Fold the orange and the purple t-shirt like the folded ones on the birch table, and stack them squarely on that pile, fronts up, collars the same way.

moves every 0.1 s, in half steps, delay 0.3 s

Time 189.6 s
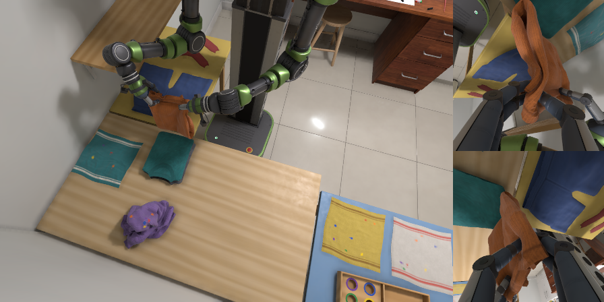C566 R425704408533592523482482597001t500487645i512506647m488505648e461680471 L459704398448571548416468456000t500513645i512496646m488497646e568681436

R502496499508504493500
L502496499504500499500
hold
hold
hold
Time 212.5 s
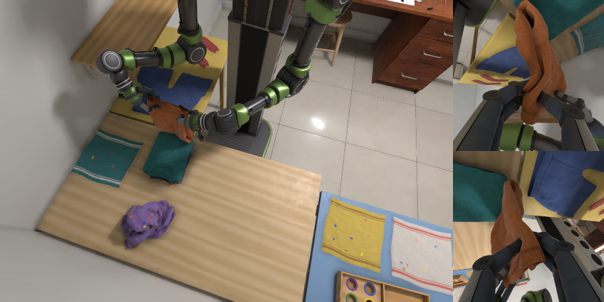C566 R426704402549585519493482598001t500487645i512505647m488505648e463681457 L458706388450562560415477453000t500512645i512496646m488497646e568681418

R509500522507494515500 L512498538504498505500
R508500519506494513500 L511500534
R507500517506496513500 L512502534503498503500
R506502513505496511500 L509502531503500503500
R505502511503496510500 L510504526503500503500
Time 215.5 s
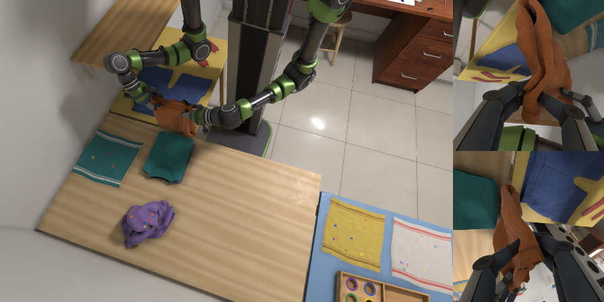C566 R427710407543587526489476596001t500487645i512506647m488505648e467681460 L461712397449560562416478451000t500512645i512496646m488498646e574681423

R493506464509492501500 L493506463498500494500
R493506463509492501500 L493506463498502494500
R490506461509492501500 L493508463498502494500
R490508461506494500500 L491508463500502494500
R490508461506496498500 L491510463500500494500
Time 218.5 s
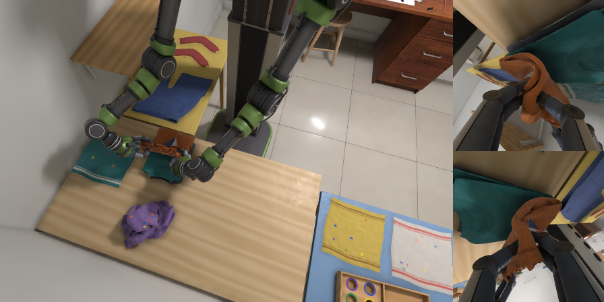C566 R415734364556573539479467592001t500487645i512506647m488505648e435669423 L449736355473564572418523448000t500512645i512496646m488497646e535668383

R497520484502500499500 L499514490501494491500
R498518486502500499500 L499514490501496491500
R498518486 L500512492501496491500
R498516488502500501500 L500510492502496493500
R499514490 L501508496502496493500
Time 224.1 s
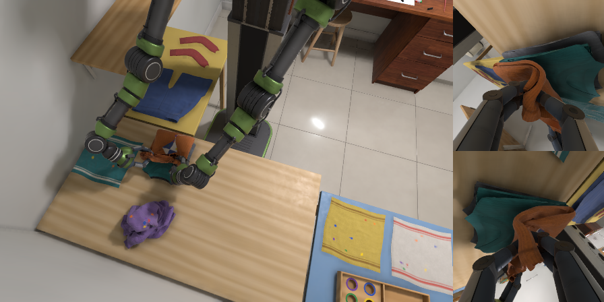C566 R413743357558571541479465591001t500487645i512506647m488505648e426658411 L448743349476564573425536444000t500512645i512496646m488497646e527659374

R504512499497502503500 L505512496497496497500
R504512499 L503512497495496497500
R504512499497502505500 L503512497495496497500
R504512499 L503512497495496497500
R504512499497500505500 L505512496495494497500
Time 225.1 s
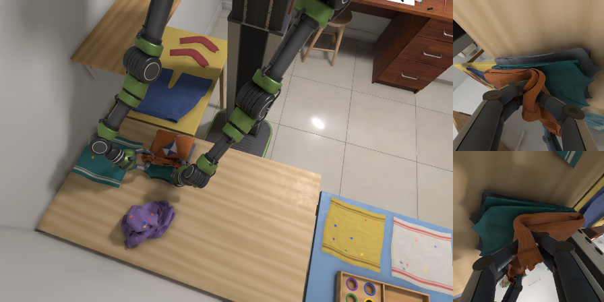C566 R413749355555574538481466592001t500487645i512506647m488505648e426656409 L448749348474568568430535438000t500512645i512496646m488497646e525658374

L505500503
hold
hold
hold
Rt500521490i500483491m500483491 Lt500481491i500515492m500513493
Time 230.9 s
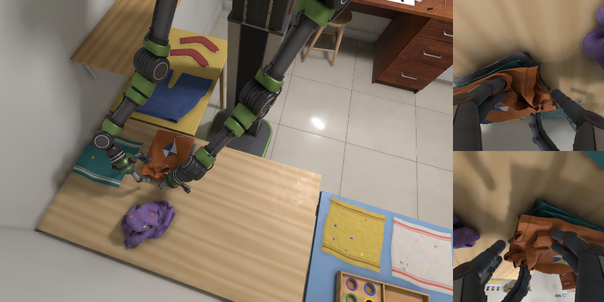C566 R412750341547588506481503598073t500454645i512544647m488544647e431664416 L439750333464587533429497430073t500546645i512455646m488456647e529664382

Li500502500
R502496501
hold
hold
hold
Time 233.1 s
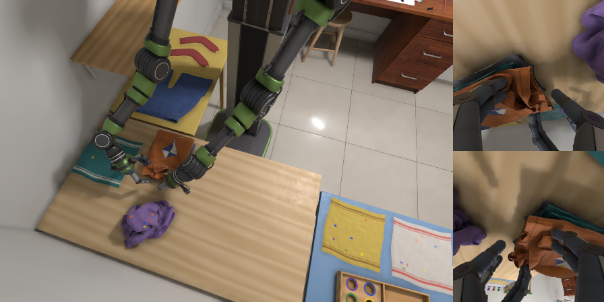C566 R411749339546589501481508598073t500454645i512544647m488544647e432664417 L439750332463589528429492430072t500546645i512456647m488456647e530665382

R502508501 L500496500499500502500
R502508501 L499496498497500503500i500501500
R502506501 L501496496495500504500
L500496492492500502500
L499496490490500503500
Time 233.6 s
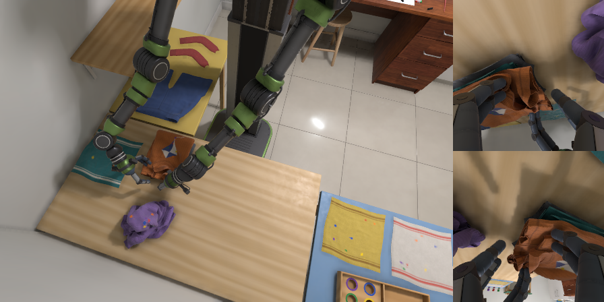C566 R411751339546589501481508598073t500454645i512544647m488544647e431663416 L439749331462588528429492430073t500546645i512456646m488456647e530665382

L496496489489500504500
L496498487489500504500
L495496485489500504500
L495496485489500504500
L495496485489500504500i500501500
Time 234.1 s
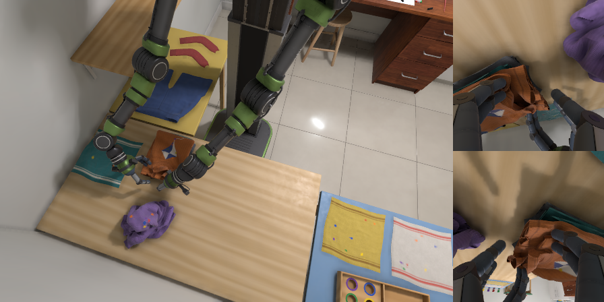C566 R411752339545589502481508598073t500454645i512544647m488544647e430663415 L438749329460589522430486430073t500546645i512456646m488456647e530665383

L495496485489500504500
L495496483489500504500
L495496483489500504500
L497496484490500503500
L498496486490500503500i500500501
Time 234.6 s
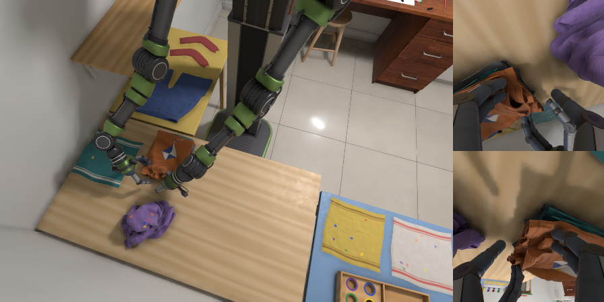C566 R411752339545589502481508598073t500454645i512544647m488544647e430663415 L436749325458590515430479432073t500546645i512456646m488456647e529665382

L498496488492500502500i500499500
L497496490
L499496496497500503500
hold
hold
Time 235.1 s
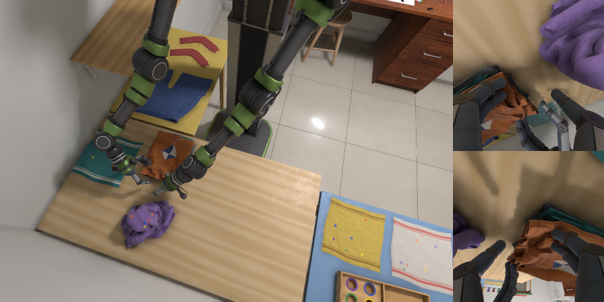C566 R411752339545589502481508598073t500454645i512545647m488544647e430663415 L435748322456590509431473433073t500546645i512456647m488456647e528664381

hold
L502498501
hold
hold
R503488503 L502480501
R503472503 L502464501
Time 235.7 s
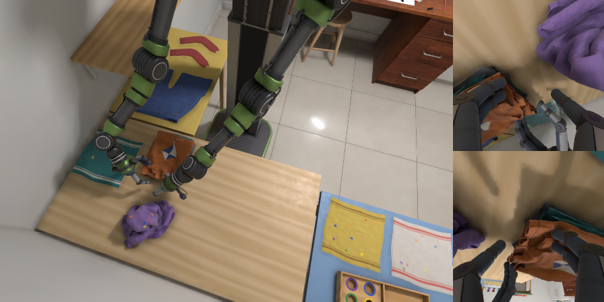C566 R411752339545589502481508598073t500454645i512545647m488544647e430663415 L435748321455589508431471434073t500546645i512456647m488456647e528663381

R503458503i500499500 L502448501
R503448503 L503442503
R504444505 L503440503498502499500
R503442503498500501500i500501500 L503442503495504497500
R502440501494496506500 L502442501488508495500
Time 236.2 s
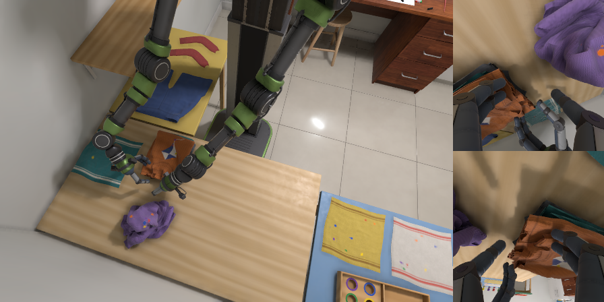C566 R411749339545589502481508598073t500454645i512544647m488544647e432665417 L435744321456589508431471434073t500546645i512455647m488456647e530665383

R502440501486492510500 L504444499483512493500
R503438503484490515500 L503444497479516492500
R502436506480490517500 L505442494477518493500
R502436506480490517500 L506444492476520491500
R500438506480488517500 L507444489476520491500
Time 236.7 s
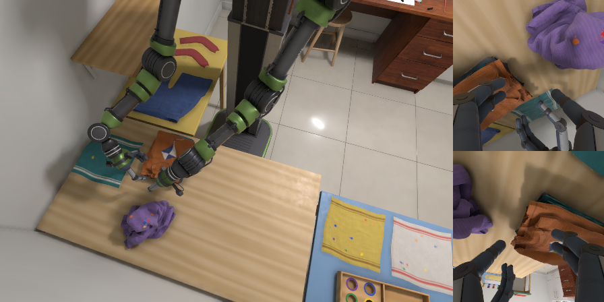C566 R411737339543590499479511597073t500454645i512544647m488544647e437669423 L435732321458591504428470438073t500546645i512455647m488456647e534669387

R500440506480488517500 L508446485476520491500
R497440505478488517500 L509450483474518491500
R497442505478488517500 L512454478474518491500
R497444505480488517500 L512456478476518491500
R497448505482490516500 L513460475476518491500
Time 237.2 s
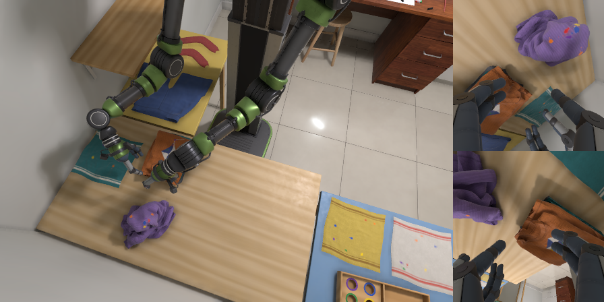C566 R410724340532594489469522593073t500454645i512545647m488544647e442673430 L436721319464593494418465455073t500546645i512455647m488456647e535669388

R496452507482490516500 L513466475476518491500
R496458507482490516500 L515472473479516492500
R495460506481490514500 L515478473479516492500
R495464506483490514500 L515482473481514493500
R495470506485492513500 L514486477483514493500
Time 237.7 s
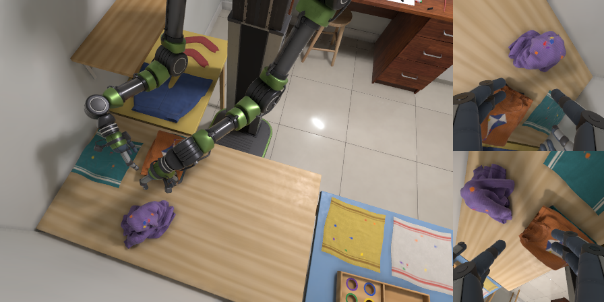C566 R409712340521595477459530586073t500454645i512545647m488544647e445676435 L438712313469593481410465473073t500546645i512455647m488456647e535669387

R495474506489494512500 L512490479486512494500
R497478505490494509500 L511492482486510496500
R499484504494496506500 L509496487491506497500
hold
hold
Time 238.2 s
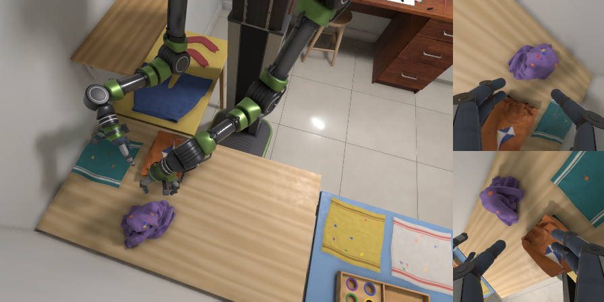C566 R407705341513593466450536579073t500454645i512545647m488544647e447677438 L440708307472592472406467487073t500546645i512455647m488456647e535669386

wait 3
R502500499
hold
R502500499
hold
hold
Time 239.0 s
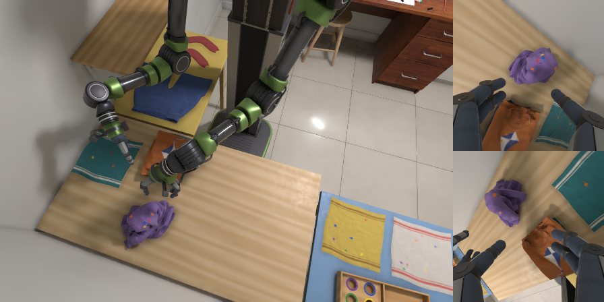C566 R407704341512593464448536577073t500454645i512545647m488544647e447677438 L441708305472591469406468491073t500546645i512455647m488456647e535668385

L502510501499504498500t500495500i500505500m500505500
L503522503498508499500
L503534503497512497500t500495500i500505500m500505500
L505542503496514495500i500502500m500502500
L503546503496516493500t500491499i500507499m500507499
L503552503498518492500t500497500i500502500m500503500
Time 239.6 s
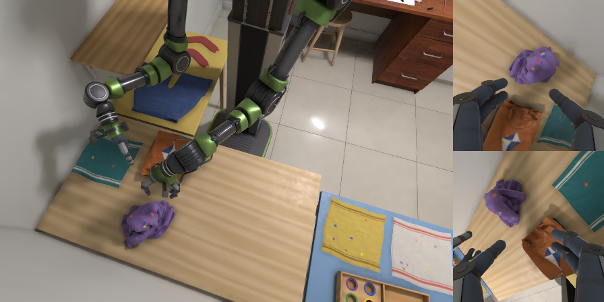C566 R407704341512593464448536577073t500454645i512545647m488544647e447677438 L441710305472591469405469494065t500542645i512459647m488460647e535668385

L503554503496520493500t500491499i500507499m500507499
L503558503496520493500t500503501i500499501m500498501
L503560503496520493500m500497500
L503558503495520491500
L503556503495520491500
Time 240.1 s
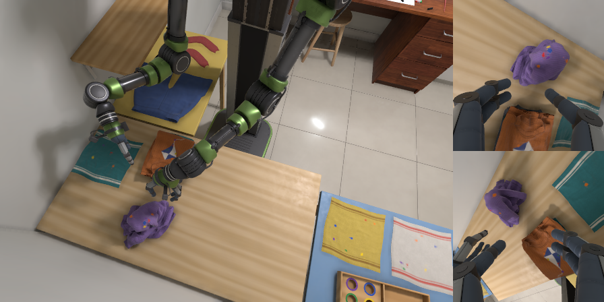C566 R407704341512593464448536577073t500454645i512545647m488544647e447677438 L441721306473591470404474507051t500534645i512465646m488466646e534667384

L505554503498520492500
L503552503498520492500
L503546503498518494500
L503542503496516495500
L505534503496512495500
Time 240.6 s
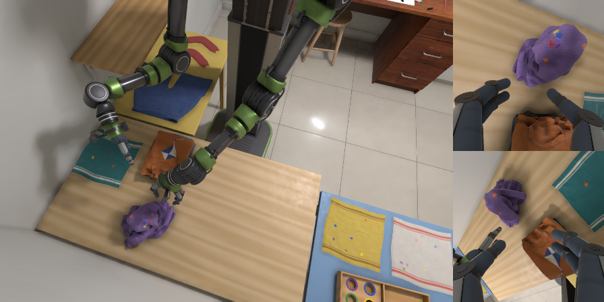C566 R407704341512593464448536577073t500454645i512545647m488544647e447677438 L442734306474592471404480522059t500538646i512463647m488462646e531664380

L505520503
hold
L502500501
L502498501
hold
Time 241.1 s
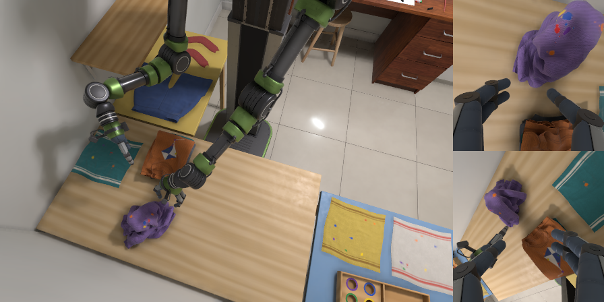C566 R407704341512593464448536577073t500454645i512545647m488544647e447677438 L442742306475593472406484531059t500538646i512463647m488462646e528660375

hold
R510490505499498502500t500492500i500508500m500508500 L502498499t500495499i500505499m500505500
R516480512497496503500t500491500i500510500m500510500 L503496497
R524470518495494506500t500492500i500508500 L503496495498500501500t500495500i500505500m500505500
R527464521494494508500 L504494493496498501500t500495500i500505500m500505500
R532460524492492509500 L504494493t500499500i500500501m500501500
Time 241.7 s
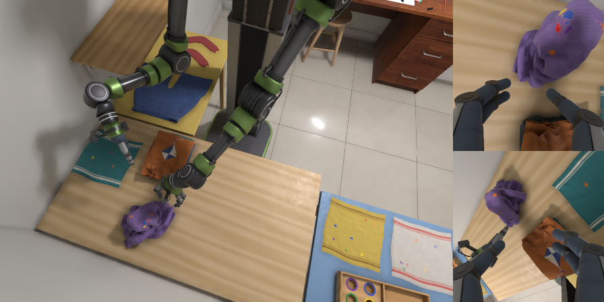C566 R407703341511593464447536577080t500451645i512548647m488548647e447677438 L442742306475593472406485531055t500536645i512465647m488464646e527660375

R535458527493492511500 L504494493496498501500t500494499i500504499m500505499
R537454526493492511500 L503494491496498501500t500498500i500502500m500503500
R540454527493492511500 L503496491494498500500t500495499i500505499m500504500
R540452529493490511500 L503496489t500501501i500500501m500501501
R540450529493490511500 L503496491494498500500
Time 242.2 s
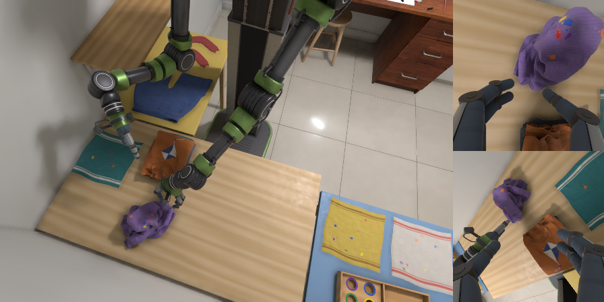C566 R413696346507591460441537572091t500445645i512554647m488554647e452679443 L442742304475592469406485531043t500530645i512470646m488470646e527659375

R540450529493490511500 L503494489i500499500
R540452529493490511500 L505496490496498501500
R538452528493490511500 L505494490496498501500
R536454529493492511500 L503496491496498501500
R533458525494492508500 L503494491496498501500
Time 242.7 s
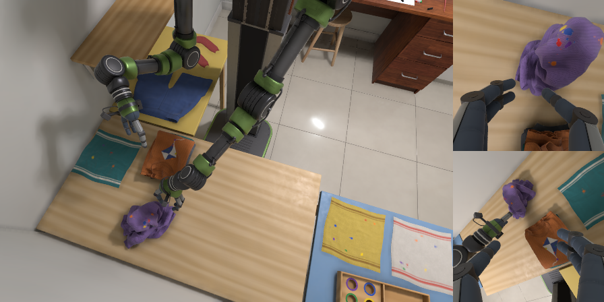C566 R421685352503589455434535566091t500445645i512554647m488554647e456680448 L442741302476591466406486530042t500530646i512471647m488471647e527659374

R532462524494492508500 L504496493496498501500
R529466520496494507500 L502494493
R524470518495494506500 L503496495496500499500
R516480512
hold
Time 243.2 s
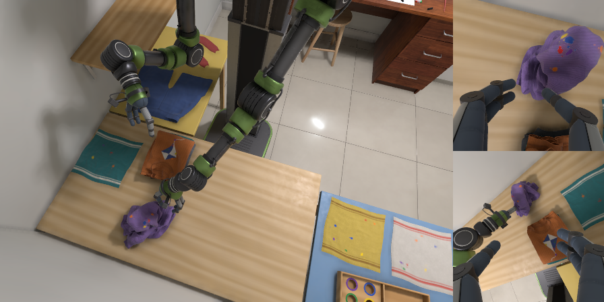C566 R428676357500587451427533560091t500445645i512554647m488554647e460681452 L443741299475590463405486529042t500530646i512471646m488471647e527658373

hold
hold
R502498501
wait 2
R503500503 L502498501
R502502501501500502500 L502500501
hold
R502502501 L502502501e499504498
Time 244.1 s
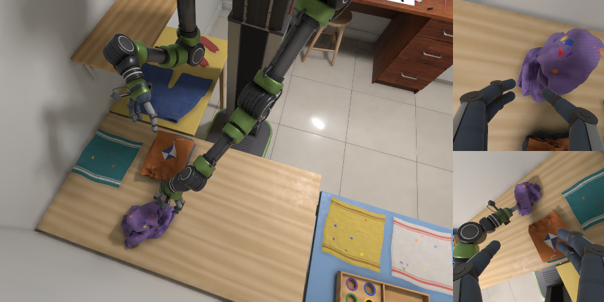C566 R430673358499587450426533558091t500445645i512554647m488554647e461681453 L443740298476589462405487529042t500530646i512471646m488471647e527658373

R502502501 L502502501e499506498
R502504501 L503504503e499508498
R502504501 L502502501e499504498
R502506501 L503504503e497504497
R503506503 L501504502e497504497
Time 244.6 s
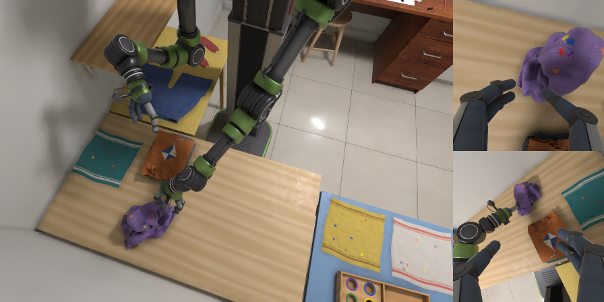C566 R430674359498587450425532558091t500445645i512554647m488554647e461681453 L443741298476589462405487529042t500530646i512471646m488471647e527659373

R502506501 L501506502e497504497
R501506502 L501506502e497506497
R501508502 L502508501e499506498
R502508501 L502508501e499506498
R502510501 L503508503e499508498
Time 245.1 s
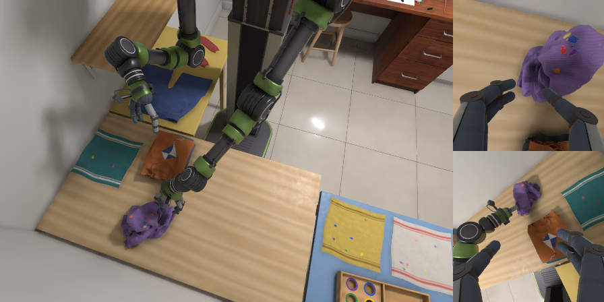C566 R430676359498587450425532558091t500445645i512554647m488554647e461683453 L443743298476589462405487529042t500530646i512471646m488471647e527660373

R502510501 L503508503e499508498
R502510501 L502508501e499508498
R502510501 L502510501e499508496
R502510501 L502510501e499508496
R502510501 L502510501e499508496
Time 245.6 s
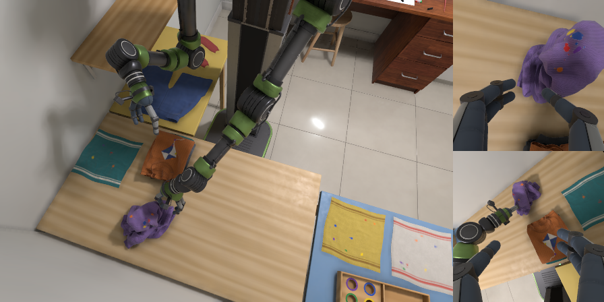C566 R430678358498587450425532558091t500445645i512554647m488554647e461685453 L443745298476589462405487529042t500530646i512471646m488471647e527663373

R502510501 L502510501e499510496
R503512503 L502510501e499510496
R502512501 L502510501e499510498
R502512501 L502510501e499510498
R502512501 L503512503e498510499
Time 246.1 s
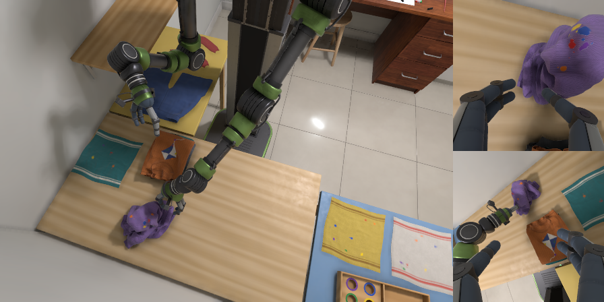C566 R430681358498587450425532558091t500445645i512554647m488554647e461688453 L443748298476589462405487529042t500530646i512471646m488471647e527665373

R502512501 L501512502e498510499
R502512501 L501512502e497510497
R501512502 L501510502e497512497
R501512502 L502510501e499512498
R501512502 L503510503e499510498
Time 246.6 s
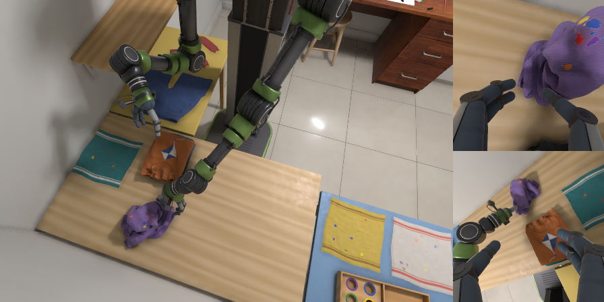C566 R430684358498587450425532558091t500445645i512554647m488554647e461690453 L443751298476589462405487529042t500530646i512471646m488471647e527668373

R502512501 L503512503e499510498
R502512501 L502512501e499510496
R502512501 L502512501e497510497
R502512501 L502510501e499510496
R502510501 L502510501e499510498
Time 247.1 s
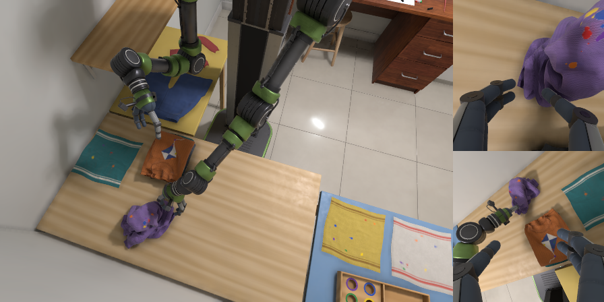C566 R430686358498587450425532558091t500445645i512554647m488554647e461693453 L443753298476589462405487529042t500530646i512471646m488471647e527671373

R503510503 L502510501e499510498
R503510503 L502510501e497510497
R502510501 L502508501e497508497
R502510501 L502508501e497508497
R502510501 L501508502e497508497
